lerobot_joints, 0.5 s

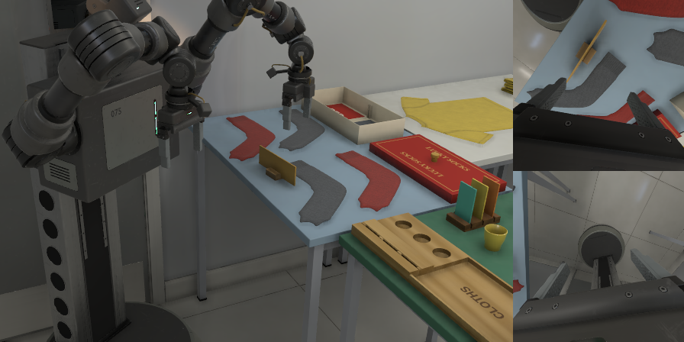R joints 133 9 -85 127 -69 40 -143, 313 -39 227, 0 0 -100, 0 -100 0, 110. L joints 143 -11 115 129 46 32 151, 361 438 177, 0 0 -100, 0 100 0, 110. Torso joints 593. Base. Camera 1158 -1074 822, -47 77 -43, 84 54 3
{"right_j1.pos": 132.9, "right_j2.pos": 8.7, "right_j3.pos": -85.4, "right_j4.pos": 126.6, "right_j5.pos": -69.3, "right_j6.pos": 39.5, "right_j7.pos": -142.8, "right_grip.pos": 100, "left_j1.pos": 142.7, "left_j2.pos": -10.5, "left_j3.pos": 115.4, "left_j4.pos": 128.6, "left_j5.pos": 45.9, "left_j6.pos": 32.1, "left_j7.pos": 150.9, "left_grip.pos": 100, "t1.pos": 593.0, "forward.pos": 0.0, "left.pos": 0.0, "turn_left.pos": 0.0}

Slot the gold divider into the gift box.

{"right_j1.pos": 132.9, "right_j2.pos": 8.4, "right_j3.pos": -85.5, "right_j4.pos": 126.2, "right_j5.pos": -69.4, "right_j6.pos": 39.5, "right_j7.pos": -143.0, "right_grip.pos": 100, "left_j1.pos": 142.6, "left_j2.pos": -10.2, "left_j3.pos": 115.3, "left_j4.pos": 128.6, "left_j5.pos": 45.9, "left_j6.pos": 32.0, "left_j7.pos": 150.6, "left_grip.pos": 100, "t1.pos": 593.0, "forward.pos": -16.0, "left.pos": 0.8, "turn_left.pos": -6.1}
